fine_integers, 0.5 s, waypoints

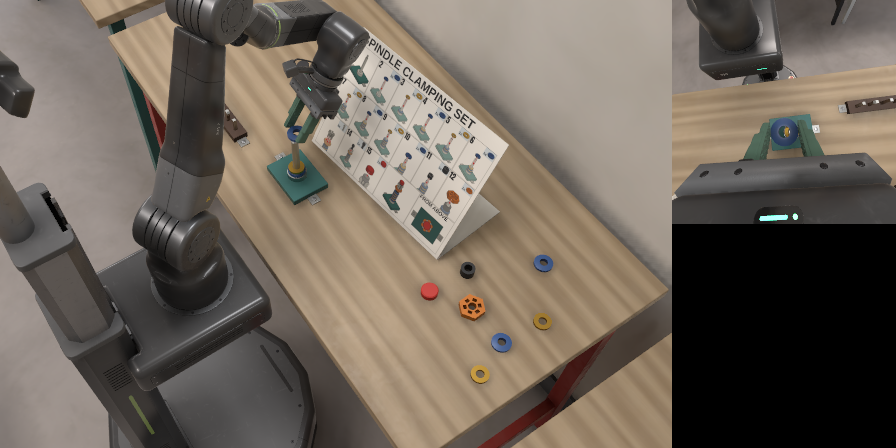R 386 113 1033, -51 2 -86, 6 100 -1, 38. Base. Camera -123 -792 2249, 31 46 -83, 83 -56 0
38627,11257,103335,-741,-25995,-126,3841,0,0,0

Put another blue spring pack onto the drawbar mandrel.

38837,12644,102949,-764,-25986,-189,3251,4,-9,0
